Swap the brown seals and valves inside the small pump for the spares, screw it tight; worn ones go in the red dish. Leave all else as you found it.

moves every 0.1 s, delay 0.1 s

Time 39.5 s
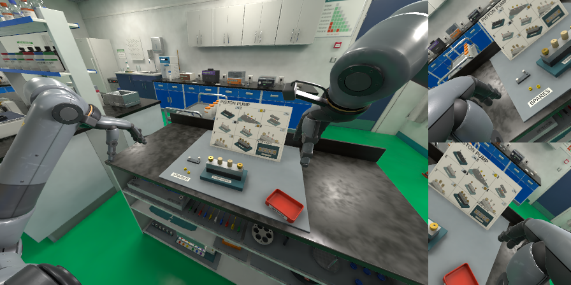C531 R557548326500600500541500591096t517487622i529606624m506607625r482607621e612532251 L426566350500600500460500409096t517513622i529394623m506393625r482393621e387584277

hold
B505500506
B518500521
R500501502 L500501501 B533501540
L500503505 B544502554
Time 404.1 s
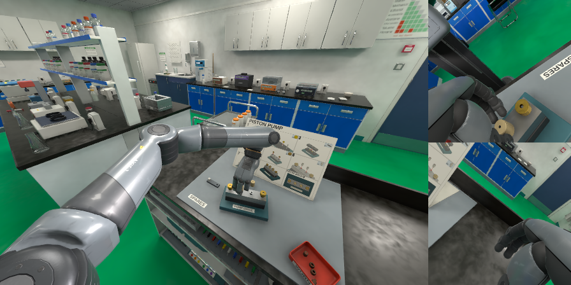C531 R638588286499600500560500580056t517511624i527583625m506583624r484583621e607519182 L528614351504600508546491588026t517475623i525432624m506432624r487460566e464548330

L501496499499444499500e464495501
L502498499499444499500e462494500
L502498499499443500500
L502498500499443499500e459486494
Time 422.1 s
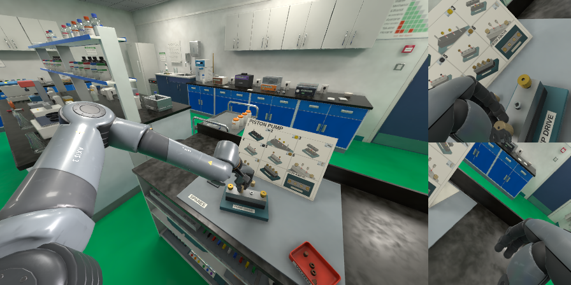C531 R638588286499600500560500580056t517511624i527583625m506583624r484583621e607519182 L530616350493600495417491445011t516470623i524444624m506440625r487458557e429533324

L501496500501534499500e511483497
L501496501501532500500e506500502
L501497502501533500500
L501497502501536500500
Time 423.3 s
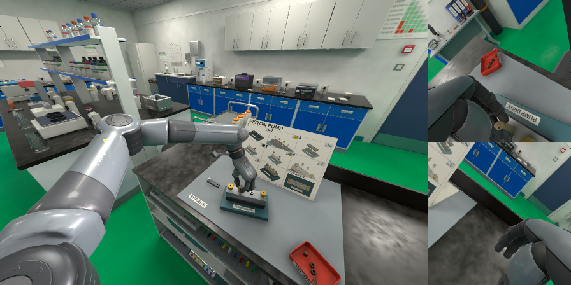C531 R639588286500600500560500580056t517511624i527583625m506583624r484583621e607519182 L529615350495600506435492575011t517470623i524444624m506441625r487458557e442541329

L500499502501527501500
R500500501 L500499502501527501500e522504502
L500500502501528501500
L499500502501528501500
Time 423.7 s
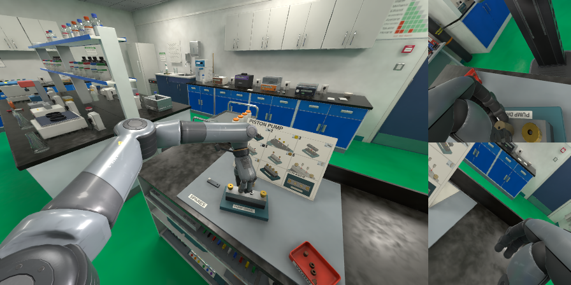C531 R638588286499600500560500580056t517511624i527583625m506583624r484583621e607519182 L528615350499600508475492597011t518470623i524444624m506441625r487458557e450545331

L499500502501528501500e520504500
L499500502501528501500
L499500502501528501500
L499501502502528501500e516498498
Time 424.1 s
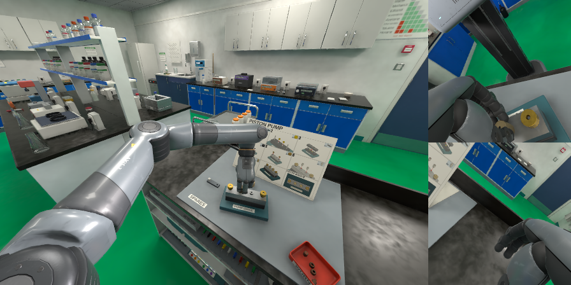C531 R638588286499600500560500580056t517511624i527583625m506583624r484583621e607519182 L528615351503600507516492598010t521469623i524443624m506442624r487458557e458547331

L499501502502528500500t499461480r500499499
L499501502501528501500
L499501503501528501500
L500500501500494500500t494462480e497499500
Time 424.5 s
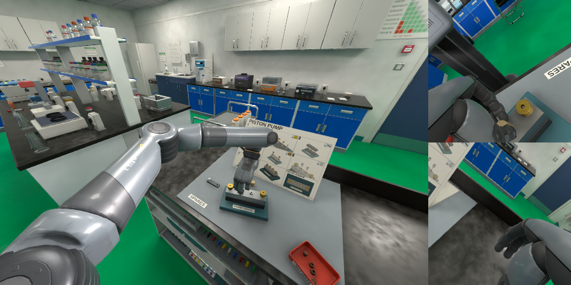C531 R638588286499600500560500580056t517511624i527583625m506583624r484583621e607519182 L528615351506600506555492583009t526468622i524442624m506444624r486457556e464547331

Lt491464480i498524488
hold
hold
Lt492463480i498523489m500521486
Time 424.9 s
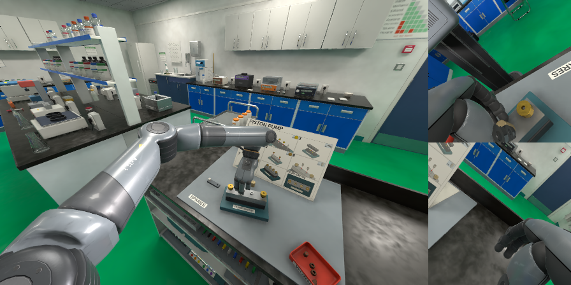C531 R638588286499600500560500580056t517511624i527583625m506583624r484583621e608519182 L529616350506600506545492589009t525468622i524442624m506443624r486457556e464547330

L500501501501499501500t494472488i499516493m500515491
L500500501502492502500t497492498i500505499m500505498
L500500501503487502500t500501500i500499500m500499500
L499500502502491502500t500501500i500499500m500499500
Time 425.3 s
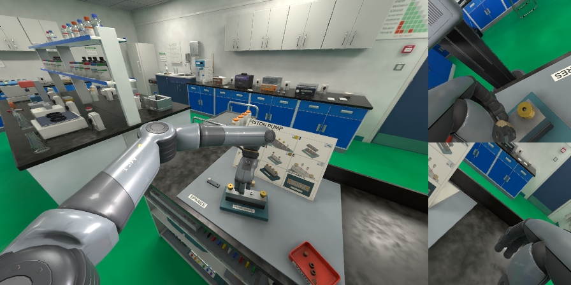C531 R638588286499600500560500580056t517511624i527583625m506583624r484583621e607519182 L528615351504600507538492592011t524469623i525441625m506442624r486457556e463547331

L499500502501497501500t501501500i500499500m500498500
Lt500502500i500498500m500498500
Lt499506500i501494500m500493500r500501502
Lt495506500i501491499m500491499r500502506
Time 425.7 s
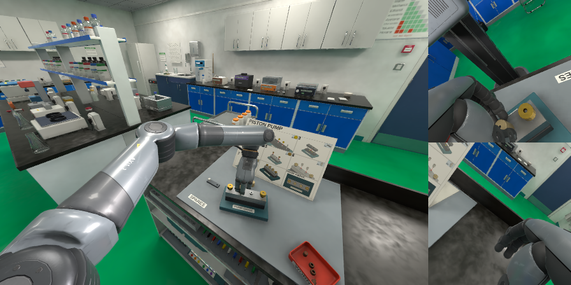C531 R638588286499600500560500580056t517511624i527583625m506583624r484583621e607519182 L528615351503600509533491594017t525471623i525438625m506438625r486457556e462547331

L500498500t494503501i501493500m500492500r500503507
L500490499t495500501i500497500m500497500r500501506
L500482499501498500500t496496500i500504500m500504500r500500505
L500480500502492499500t498492498i500504499m500504499r500500503
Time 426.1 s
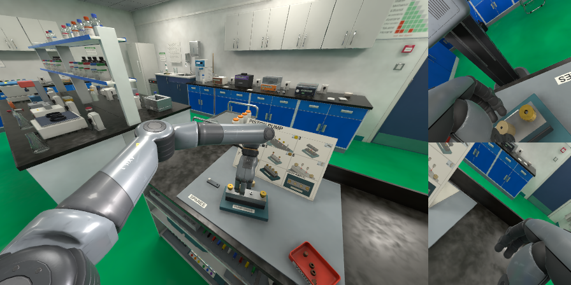C531 R638588286499600500560500580056t517511624i527583625m506583624r484583621e607519182 L528613351503600509532490594029t518475624i526431625m506430624r487460564e462546330

L497482502504483499500t499499500i500501500m500501500r500500502e486486500
L492485507505468499500t500497500i500501500m500501500e474484499
L486489513505456499500t502482495i499509498m500509497r500500498e464487498
L479492520504451500500t500502500i500499500m500500501r500500499e460488495
